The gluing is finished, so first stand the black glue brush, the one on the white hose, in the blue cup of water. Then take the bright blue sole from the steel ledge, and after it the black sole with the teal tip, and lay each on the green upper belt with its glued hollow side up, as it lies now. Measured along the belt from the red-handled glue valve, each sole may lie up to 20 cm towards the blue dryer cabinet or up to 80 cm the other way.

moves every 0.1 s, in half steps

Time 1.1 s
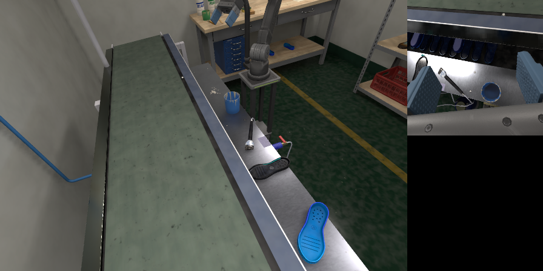C545 R504579499440562450440506580094

R500500500500500500460
R501508494501498498460
R502522486503494497460
R506540476506490496500
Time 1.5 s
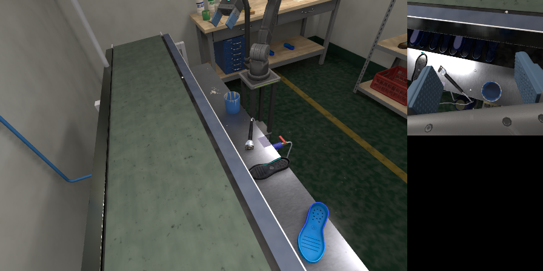C545 R504583497442564449438505578085

R509556465507488494460
R513572455508484491465
R515586450511480489500
R518592447510480491500
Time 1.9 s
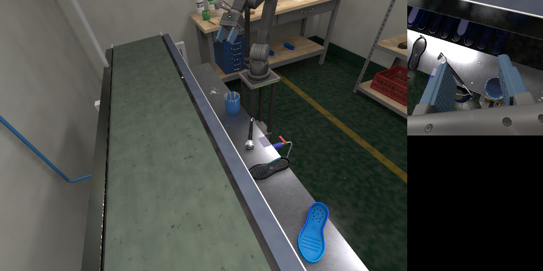C545 R507596489451570448430504571054

R521594446510480491500
R520594448510480491500
R520594448508480491500
R521594450508480491500
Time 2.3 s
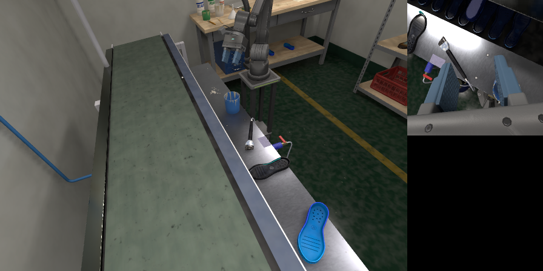C545 R511619476465577447420505559046

R525596452510480491500
R524596454509482493500
R526596455508482492500
R527596457508482492500
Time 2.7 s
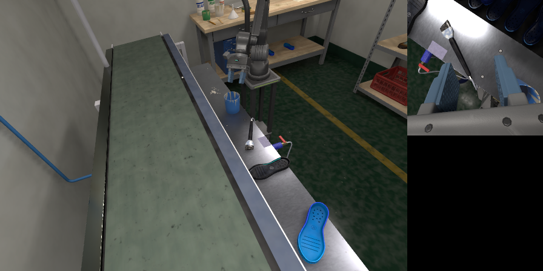C545 R517640466477582448413506548046

R528598460509482495500
R530598461506482496500
R529598462506482496500
R529600467504482495500
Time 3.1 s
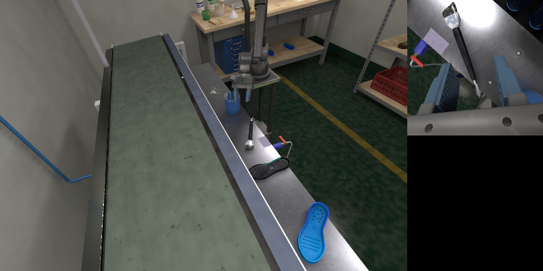C545 R523661458486586451407506537046

R530598469502480494500
R531590474500482496500
R528578481500484496500
R521558487500488496500
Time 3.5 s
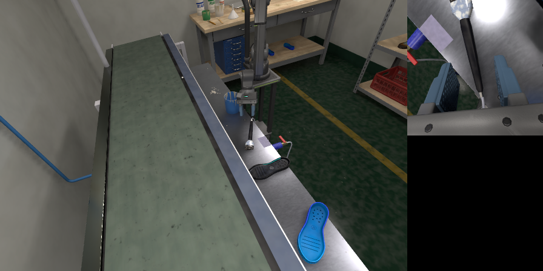C545 R528677454494586450404509526046

R516540494499490497500
R510522496
R503508499498498499500
hold
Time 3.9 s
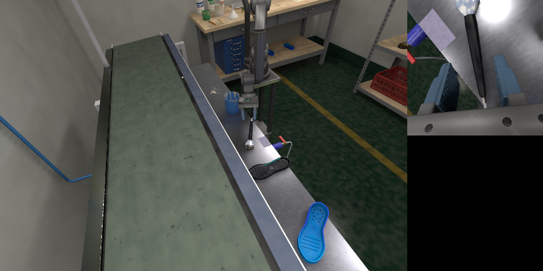C545 R530683453498586449403510521046

hold
R500502500500500500494
R504516500
R507532499
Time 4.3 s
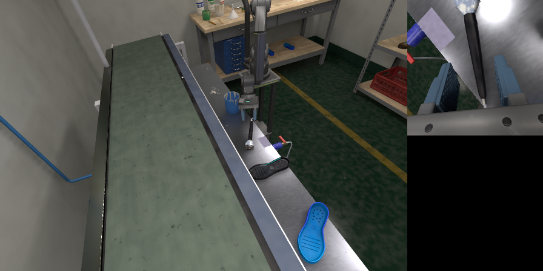C545 R531685453498586449403510521046

R508546497501498498500
R510552498
R507548499
R504540500
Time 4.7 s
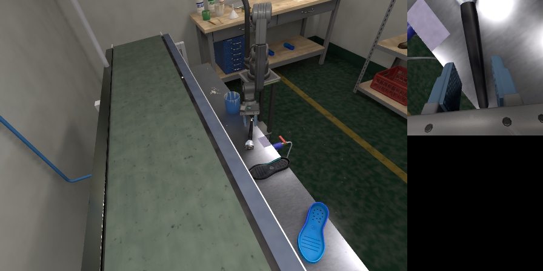C545 R532695452499586449403511520040

R501532498
R500526500
R500516500
hold
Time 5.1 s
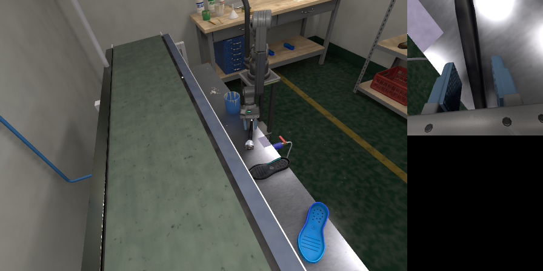C545 R532700452499586449403511521040

hold
R500500500499500502460
hold
hold
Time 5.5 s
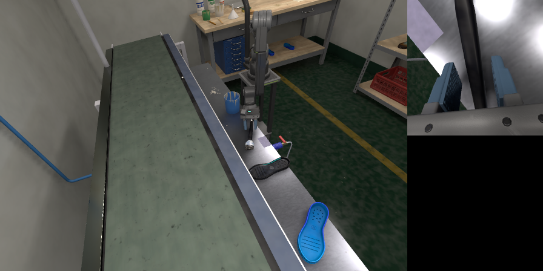C545 R532700452498586449403510520040

hold
hold
hold
hold
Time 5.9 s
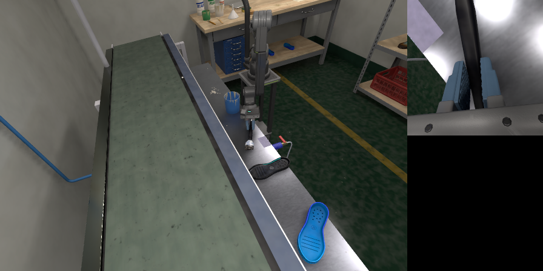C545 R532700452498586449403510520017

hold
R500498500
R500486496501500498500
R500470489
R502454479500502496500
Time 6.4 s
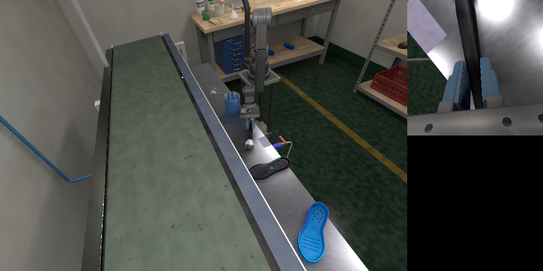C545 R532698451499586449403511521016

R508446471498502490500
R514450462497504488500
R516462457496508483500
R522476453497508481500
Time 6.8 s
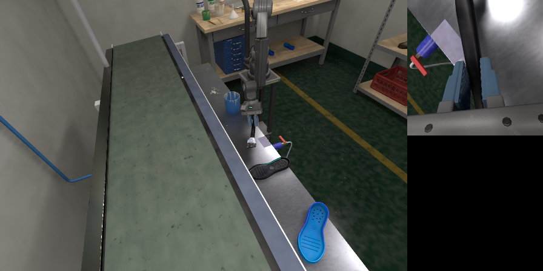C545 R535687443505585448405520524016

R524486454498508480500
R527490451497508477500
R528492449498508475500
R529492447498508473500
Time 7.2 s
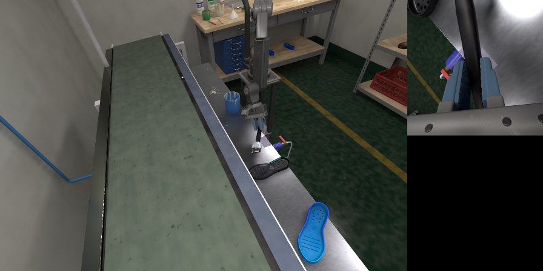C545 R540685433515583446411535529016

R529490447498508473500
R530488445497508471500
R529488443498508469500
R529486443500508470500
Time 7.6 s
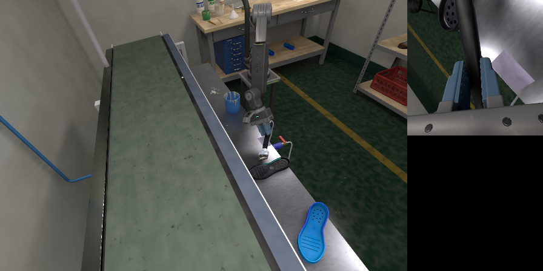C545 R547683421529577444422553533016

R530486441502508470500
R528484440503508468500
R527482437505506467500
R527482437505506467500
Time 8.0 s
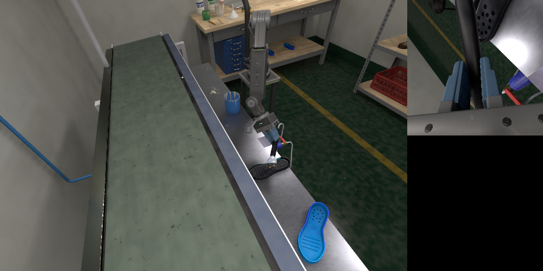C545 R553679408543571444438568538016

R525480437508506466500
R526478435508506466500
R526474433509506465500
R526472433510504465500
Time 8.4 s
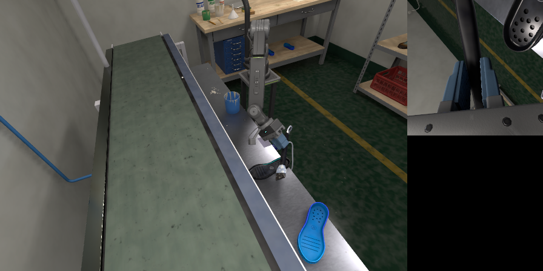C545 R558676396555563446455578544016

R526472433510504465500
R526470433511504463500
R526470433513502464500
R524470434513502464500
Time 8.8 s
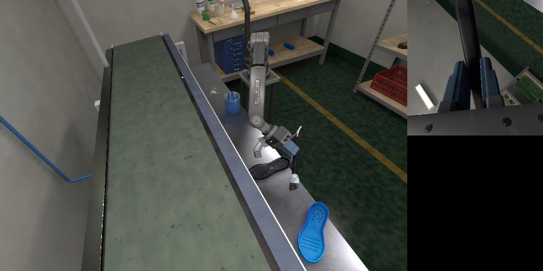C545 R564670382569551449477582552016

R524472434513504464500
R524474434515504465500
R523476436516504468500
R521480441515506470500
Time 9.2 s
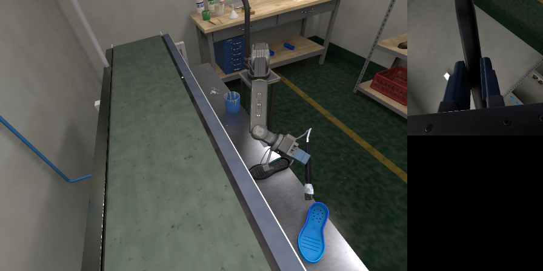C545 R569664368580538453498579561016

R520484448514508471500
R517486460515508476500
R514488471511506479500
R510492481508504486500
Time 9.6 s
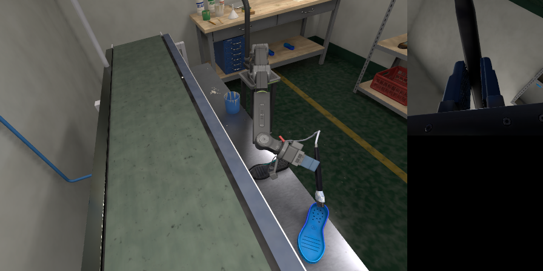C545 R573660357584526453517569570016

R505496487506502492500
R502496494502502494500
hold
hold
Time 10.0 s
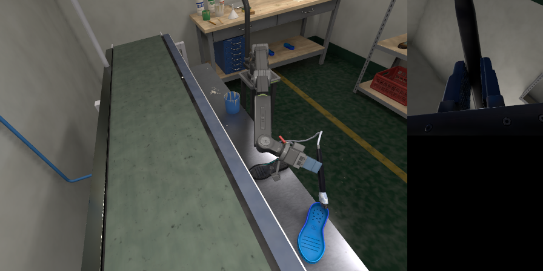C545 R574660356585524453521567571016

hold
hold
hold
hold
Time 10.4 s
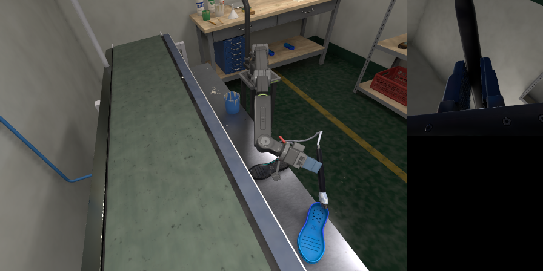C545 R574660356585524453521567571016

hold
R500514500
R498528499
R498538499
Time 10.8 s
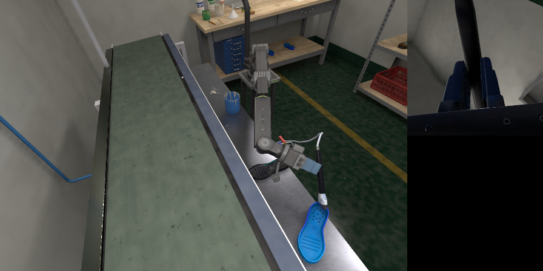C545 R574663356585524453521567571016

R500540500
R500536500
R500526500
R488512502506500501500
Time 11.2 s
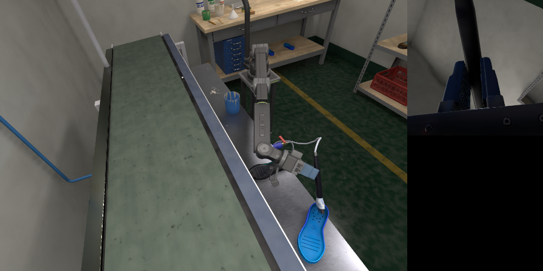C545 R574670356585524453521567571016

R474498504511502500500
R459490511513502499500
R450490516515500500500
R446494518512498503500
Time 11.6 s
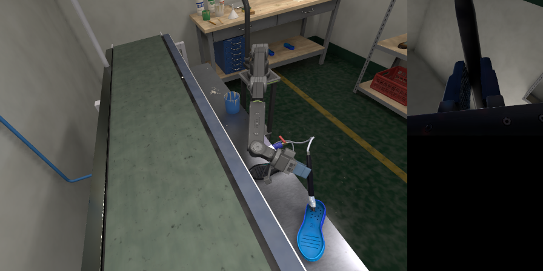C545 R566669358585528454522560577016

R452494521507500503500
R462496523505502504500
R469498528503504503500
R469500532502508505500
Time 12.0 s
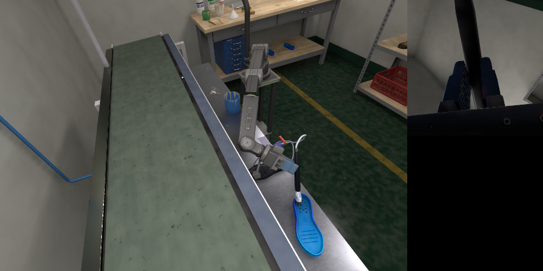C545 R557668363583532454521557579016

R469500537500512504500
R467500542499514502500
R464500550500516500500
R465500552498516499500
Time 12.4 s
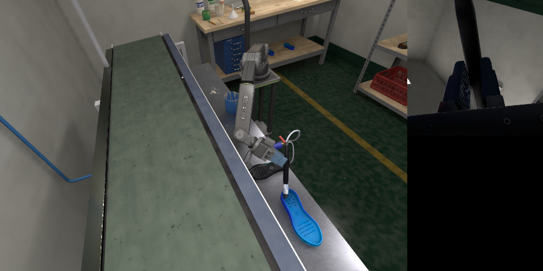C545 R550668372578533446529558576016

R466502553499514497500
R471502553500510496500
R474502550502508496500
R478500541501506498500
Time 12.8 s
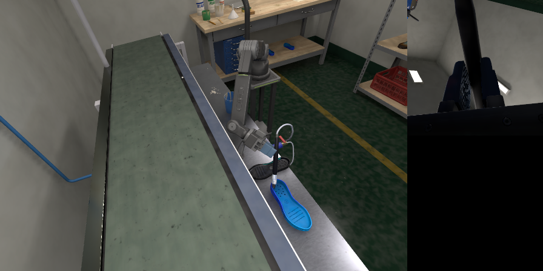C545 R543668383573530439537558573016

R485498530501504498500
R492484514
R498468504
R499450506502500501500
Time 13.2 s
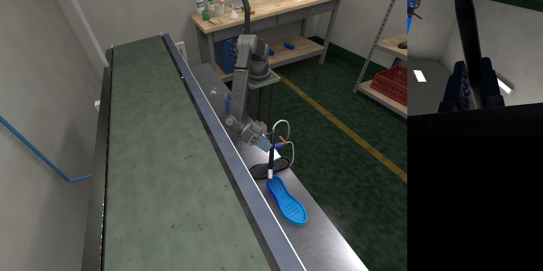C545 R541665387572530438539557572016

R496442520504498502500
R490446548510496502500
R485456576514496502500
R479466595516494503500
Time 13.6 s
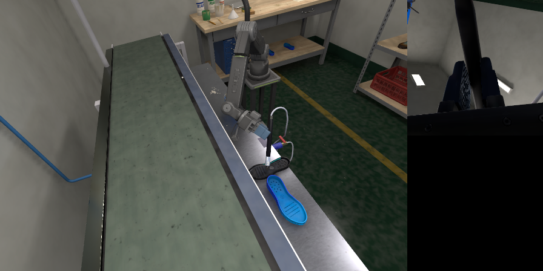C545 R540654396573535441537553576016

R478474604517492501500
R476476607515492500500
R476476607515494500500
R473476608517494501500
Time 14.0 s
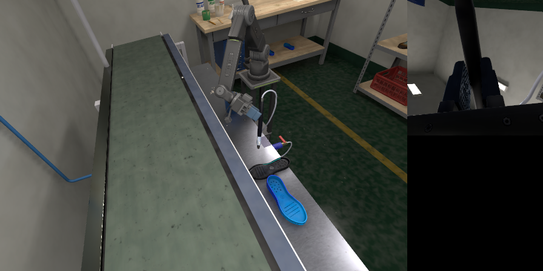C545 R535648419575542448533544583016

R473478608519492502500
R473478608519492502500
R475480609519494502500
R477478610518494503500
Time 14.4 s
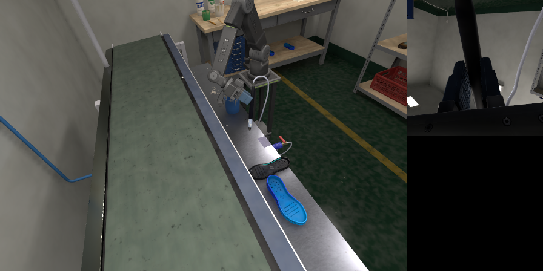C545 R530644439576549457529534589016

R477476610516494503500
R478476608516494503500
R480476609517494501500
R479478611519496502500
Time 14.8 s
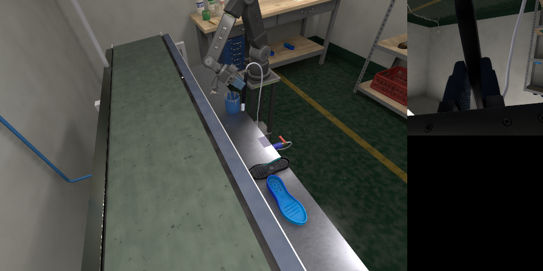C545 R524639465576556466525523594016

R477482610518496503500
R477492610518496503500
R478500608519496502500
R481506596519496502500
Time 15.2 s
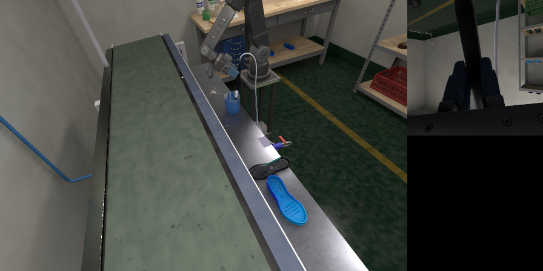C545 R520636485575561474524512596016

R485508581516496503500
R490508559510496502500
R494506539506498501500
R496502520
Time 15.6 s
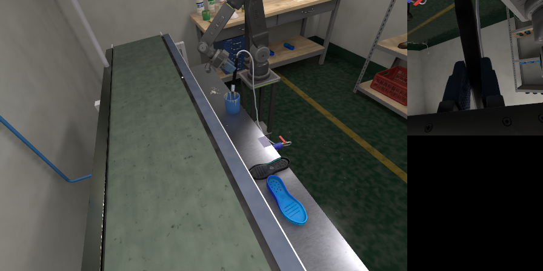C545 R518638501575564482522503598016

hold
R500500500
hold
R500500500
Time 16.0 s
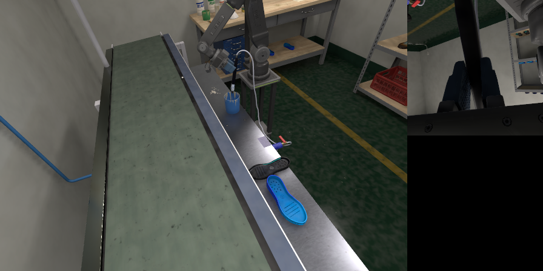C545 R518638502575564482521502598016

hold
hold
hold
hold
